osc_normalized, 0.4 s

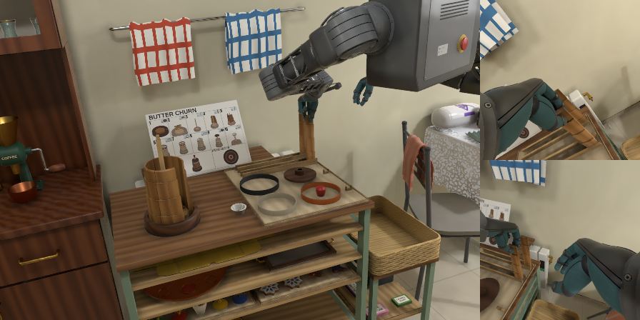R 397 -307 271, 16 39 -91, 92 -39 0, 24, tips 15 28 124, 24 66 125, 6 66 126, -10 41 66. L 541 -160 210, 8 -3 -100, -94 34 -8, 3, tips 15 -38 124, 24 -55 126, 7 -56 125, -10 -40 62. Base. Camera -602 1123 749, 73 -57 -38, -64 -76 -8

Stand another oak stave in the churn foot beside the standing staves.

[0.000, 0.000, 0.000, 0.000, 0.000, 0.000, 0.50, 0.000, 0.000, 0.000, 0.000, 0.000, 0.000, 0.000, 0.000, 0.000, 0.000, 0.000, 0.000, -0.031, 0.248, 0.248, -0.001, -0.001, 0.084, 1.00, 0.000, 0.000, 0.000, 0.000, 0.007, -0.002, 0.000, 0.000, 0.000, 0.000, -0.003, -0.019, 0.000, 0.000, 0.000]
